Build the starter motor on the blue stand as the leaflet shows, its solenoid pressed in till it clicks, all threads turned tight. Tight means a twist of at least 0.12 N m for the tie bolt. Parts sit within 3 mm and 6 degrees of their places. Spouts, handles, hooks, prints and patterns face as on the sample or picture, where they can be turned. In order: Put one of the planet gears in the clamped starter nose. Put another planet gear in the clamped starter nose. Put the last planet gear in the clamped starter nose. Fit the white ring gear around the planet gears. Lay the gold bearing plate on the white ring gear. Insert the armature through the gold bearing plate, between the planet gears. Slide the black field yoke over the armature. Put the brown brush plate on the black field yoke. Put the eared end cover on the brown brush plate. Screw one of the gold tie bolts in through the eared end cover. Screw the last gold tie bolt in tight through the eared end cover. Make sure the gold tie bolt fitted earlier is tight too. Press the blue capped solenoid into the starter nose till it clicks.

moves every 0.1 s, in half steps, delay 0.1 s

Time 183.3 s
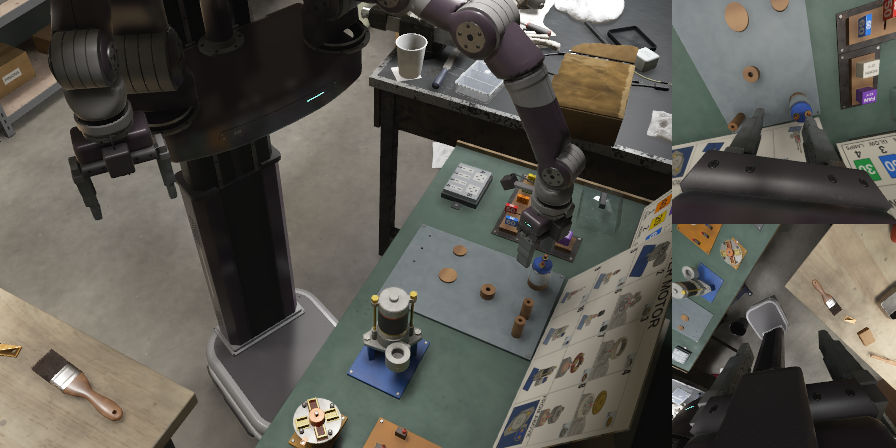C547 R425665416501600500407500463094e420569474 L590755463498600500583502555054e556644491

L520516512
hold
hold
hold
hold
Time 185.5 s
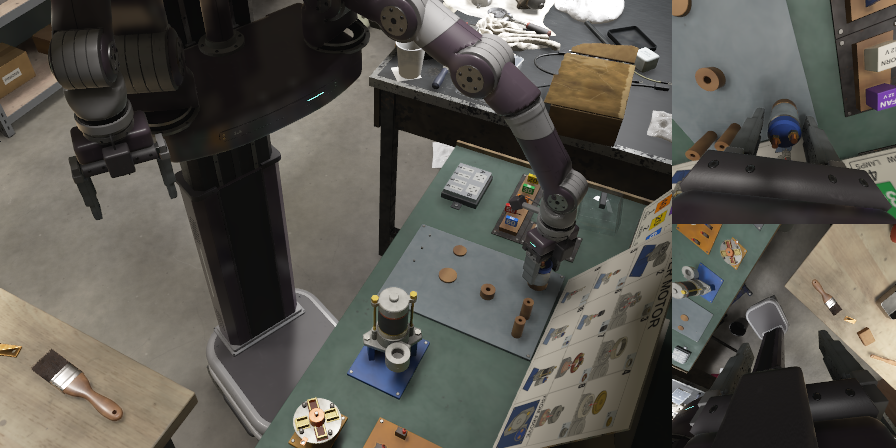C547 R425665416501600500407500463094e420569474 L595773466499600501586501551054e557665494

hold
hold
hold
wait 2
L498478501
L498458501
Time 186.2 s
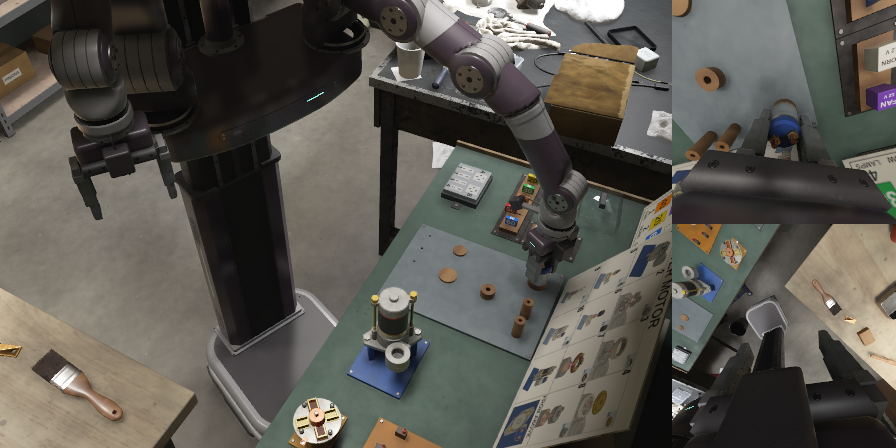C547 R425665416500600500407500463094e420569474 L595773466499600501586501551039e557665494

L496444500
L488440495
L464440476
L438442459
L420446446
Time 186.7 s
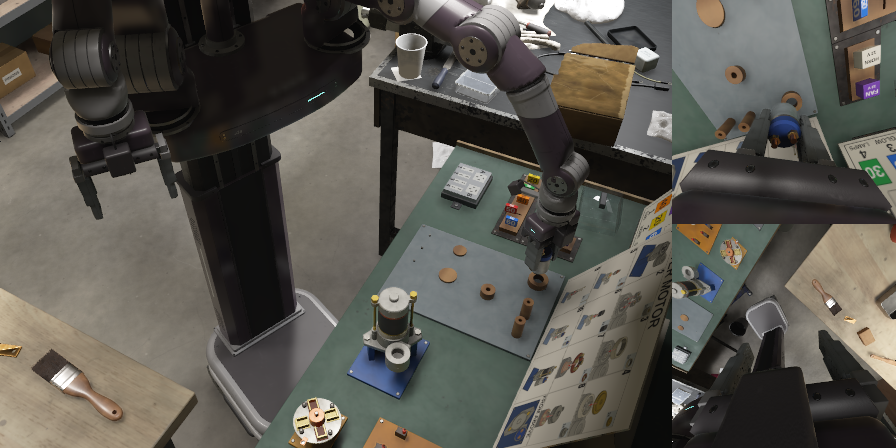C547 R425665416500600500407500464094e420569474 L591759463499600500586500551039e557650492

L413448441
L413448441
L413448441
L412448439
L413450441498500501500
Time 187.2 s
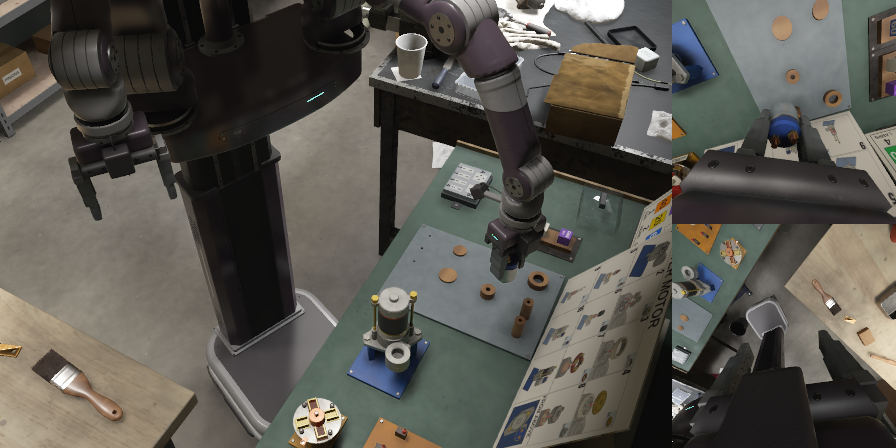C547 R425665416500600500407500463094e420569474 L569746447500600501586500551039e544634481

L414450443
L413448441
L413448441
L413448441
L413448441
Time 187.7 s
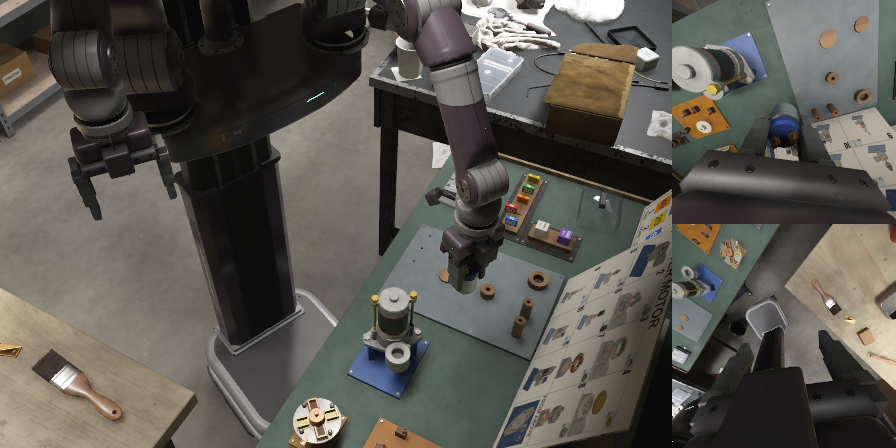C547 R425665416500600500407500463094e420569474 L547733432500600500586500551039e528624474

L412450439
L412458439
L412474439
L424516448
L442560461
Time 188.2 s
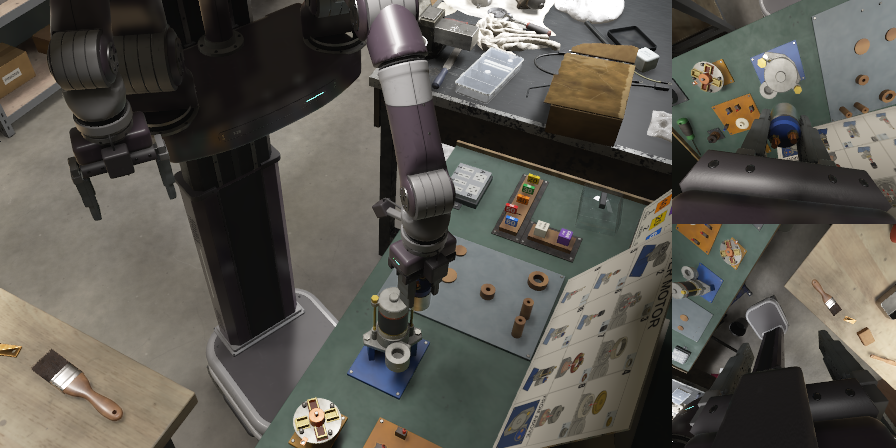C547 R425665416501600500407500463094e420569474 L524724416500600501586500551039e513621469

L468592479
L487602493
L498588501
L499564503
L499532503
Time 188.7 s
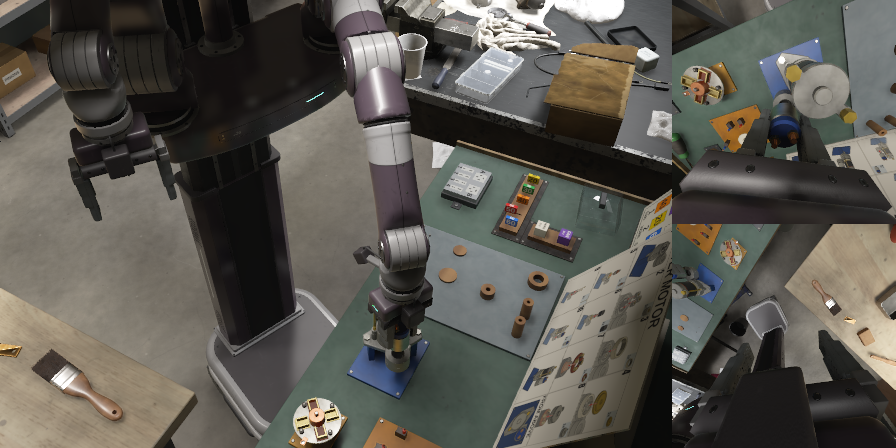C547 R425665416501600500407500463094e420569474 L518747412499600501586500551039e509641463

hold
hold
hold
hold
hold
L502496504
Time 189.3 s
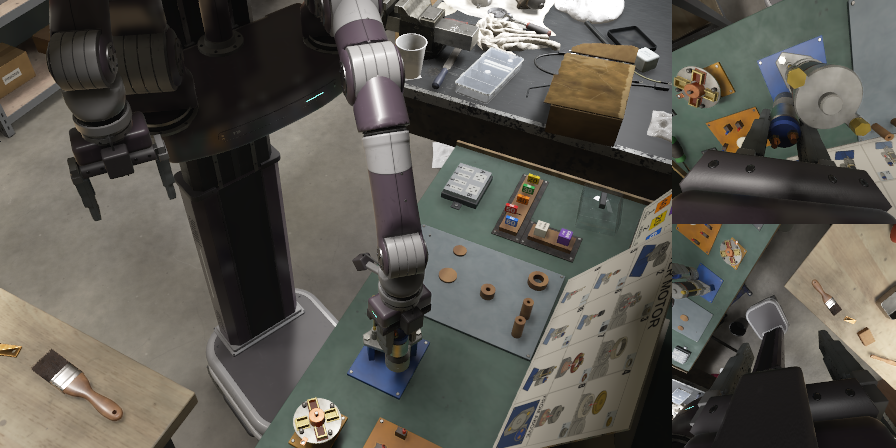C547 R425665416501600500407500464094e420569474 L518750412500600500586500551039e509645462

L503496505
hold
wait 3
L502498504500498500500
L502502504
L502504504
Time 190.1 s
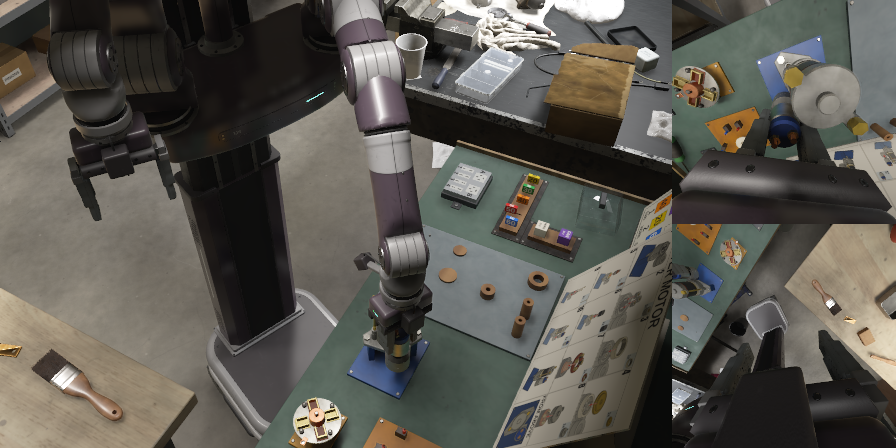C547 R425665416501600500407500463094e420569474 L519750412500600501586500551039e509645462

L502506504
L500506504
L499508503
L499506503
L501506502
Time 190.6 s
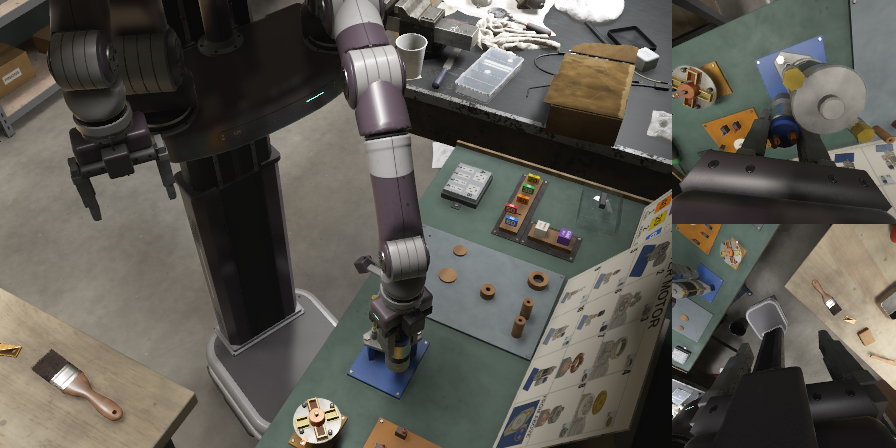C547 R425665416501600500407500463094e420569474 L519752412500600501586500551039e510647462

L502506504
L502506504
L501506502
L501504502
hold
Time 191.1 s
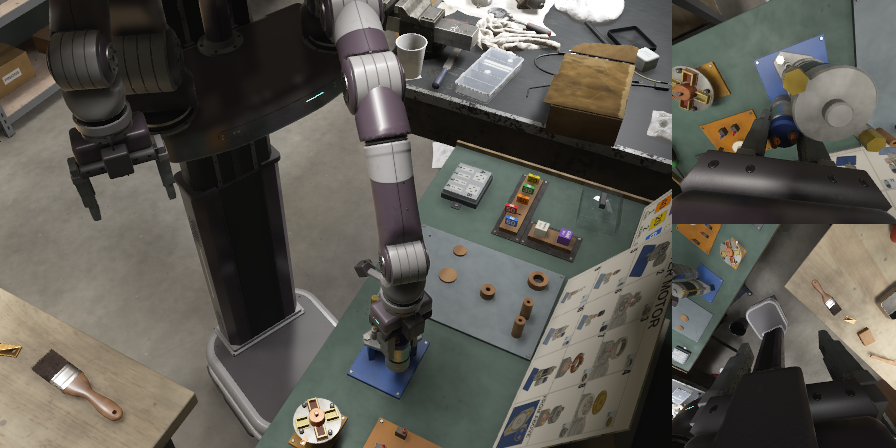C547 R424665416501600500407500463094e420569474 L519754412499600501586500551039e510650462

L501498502
hold
hold
hold
hold
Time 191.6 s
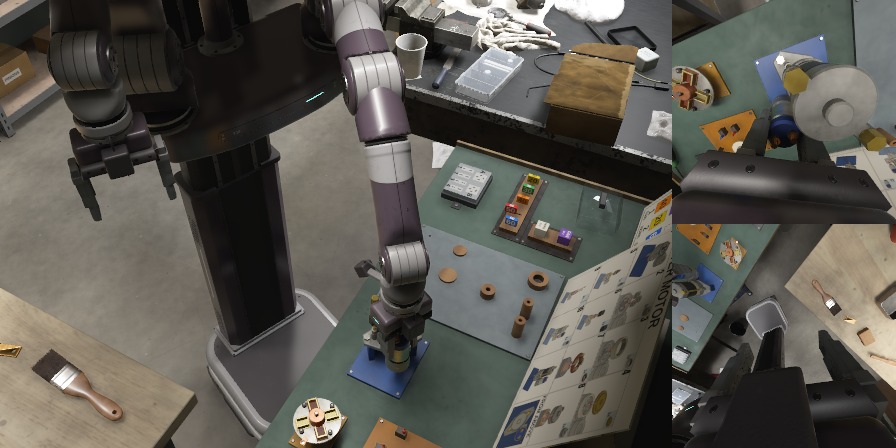C547 R425665416501600500407500463094e420569474 L519754412499600501586500551039e510650462

hold
L502500504
L502504504
L502508504
L502510504
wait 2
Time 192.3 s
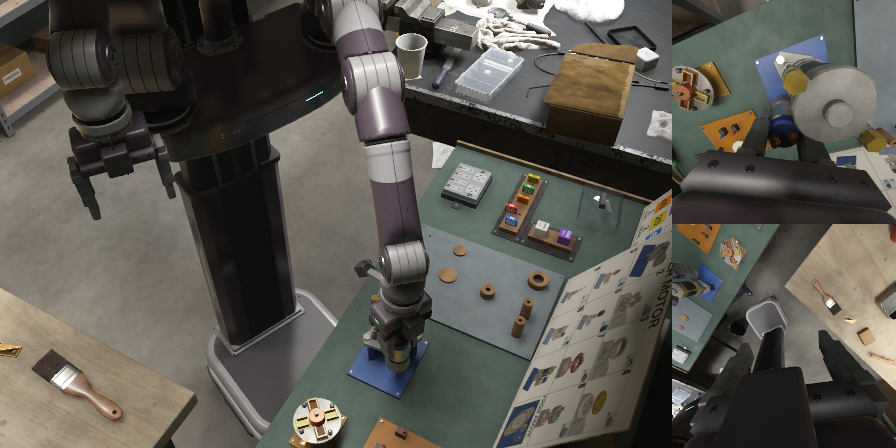C547 R424665416501600500407500463094e420569474 L519754412499600500586500551039e510650462

L502510504
hold
L502508504
L502502504
L502496504
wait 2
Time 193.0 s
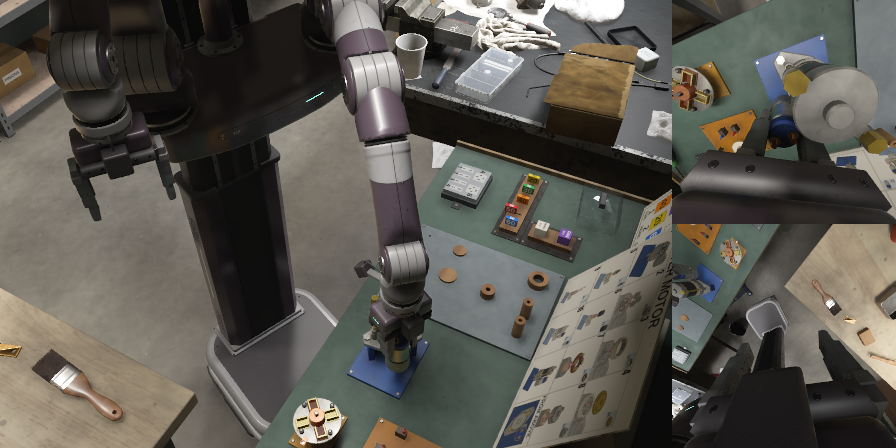C547 R425665416501600500407501463094e420569474 L519754412499600501586500552039e510650462

hold
L502496504500498500510
L502496504500498500509
hold
hold
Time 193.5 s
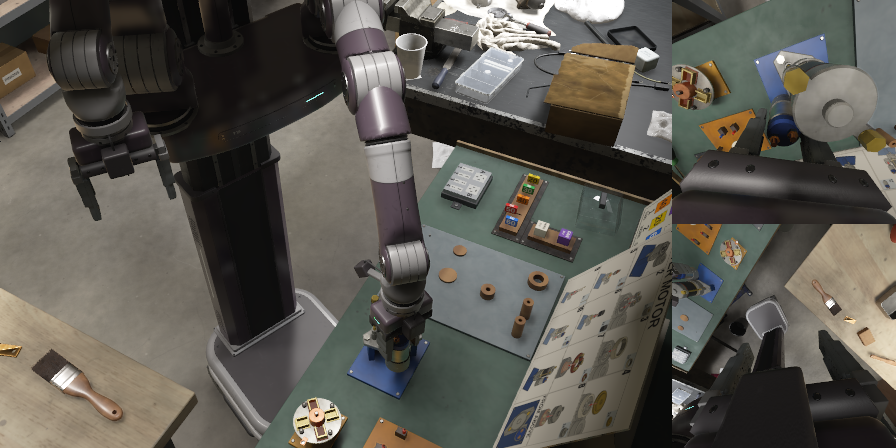C547 R425665416501600500407500463094e420569474 L519754412499600501585500552048e510650462

hold
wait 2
L499476503
L499448503
L501420502
L499406507
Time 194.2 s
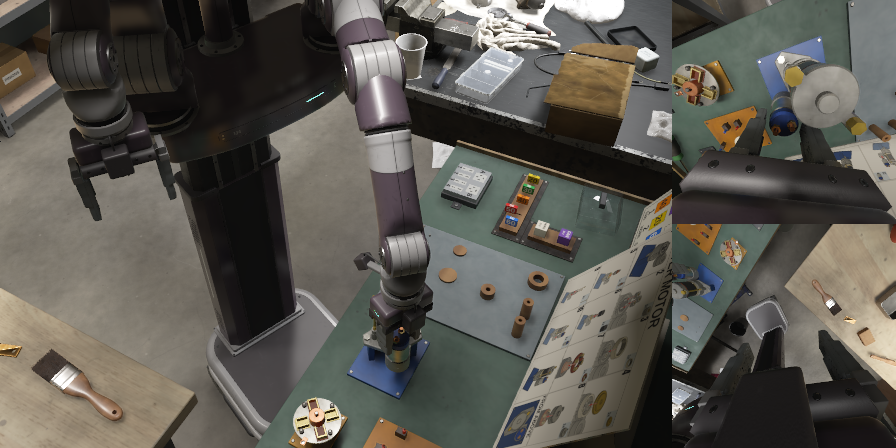C547 R425665416501600500407500463094e420569474 L519748412499600500585500552048e510645462

L497400520
L493410541
L487436571
L482470599
L480486614
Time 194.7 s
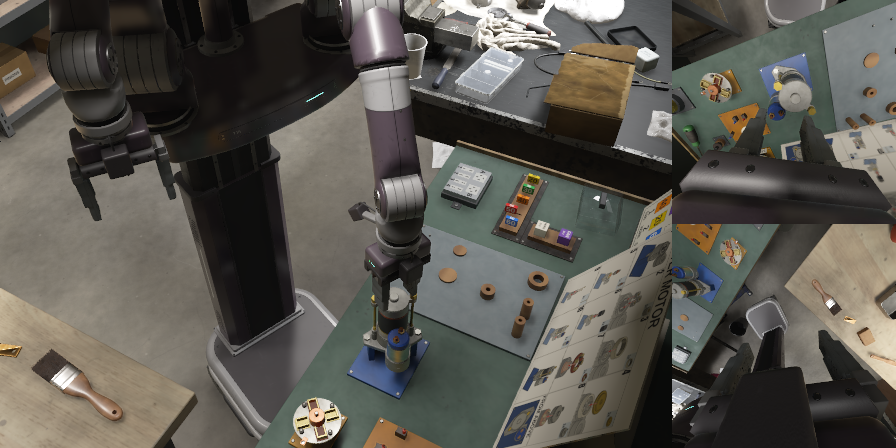C547 R425665416501600500407501463094e420569474 L517727422500600500585500552048e508621468

L481490615
L480490614
L480492609
L483494589
L488494566
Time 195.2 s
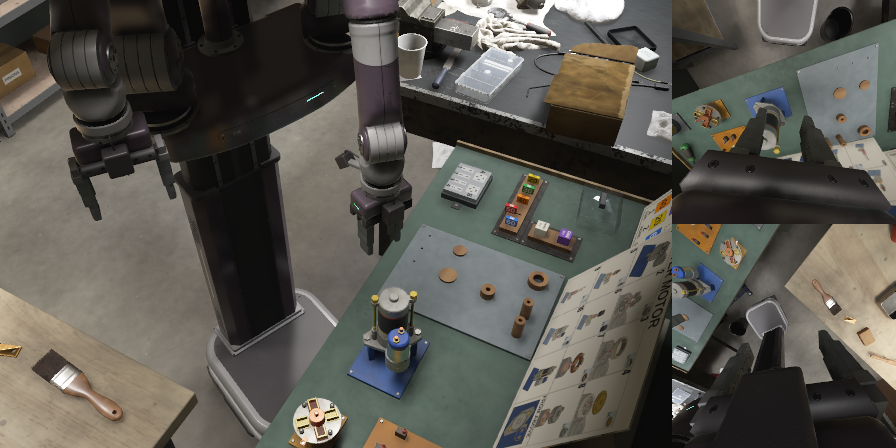C547 R425665416501600500407500463094e420569474 L512725450500600500585500552048e506606480

L492496536
hold
hold
hold
hold
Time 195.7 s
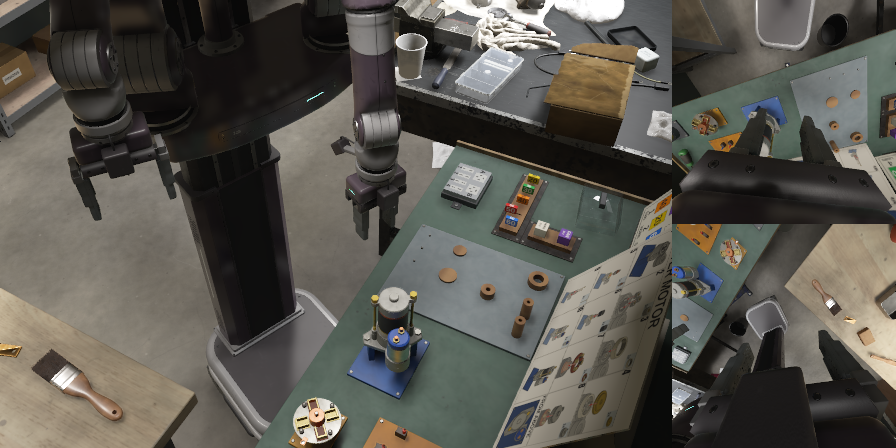C547 R425665416501600500407500463094e420569474 L510724456500600501585500552048e506603483

L500498504
hold
hold
hold
hold
hold
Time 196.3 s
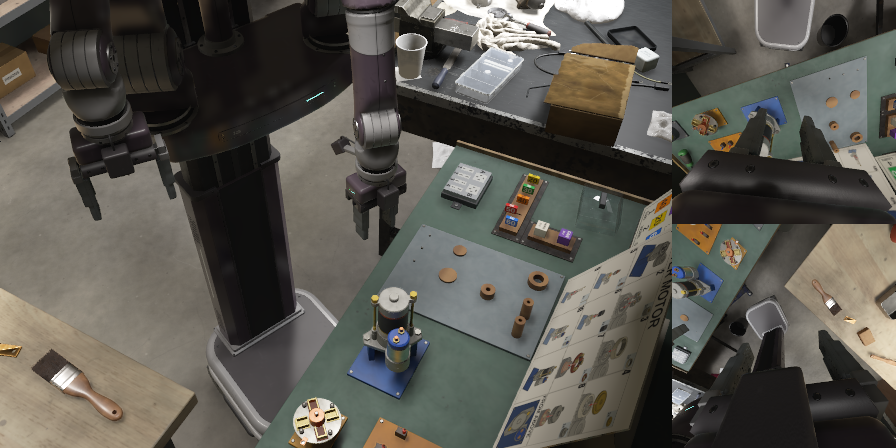C547 R425665416501600500407500463094e420569474 L510724456499600501585500552048e506602483

hold
hold
hold
hold
hold
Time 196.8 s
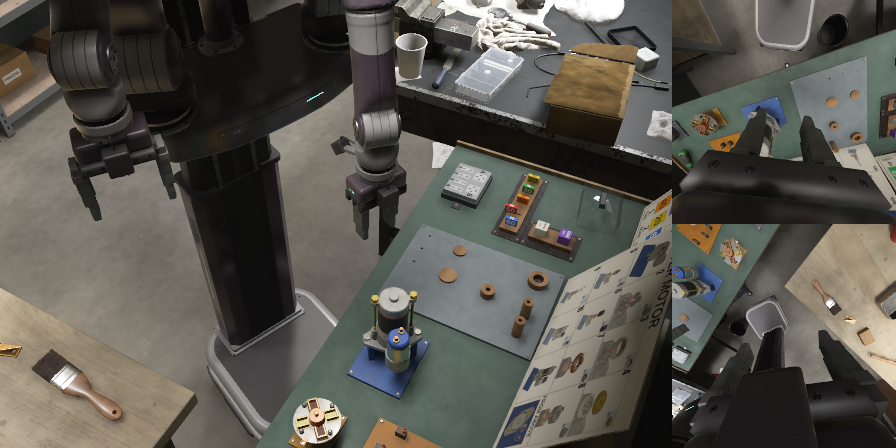C547 R425665416501600500407500463094e420569474 L510724456499600501585500552048e506603483

done
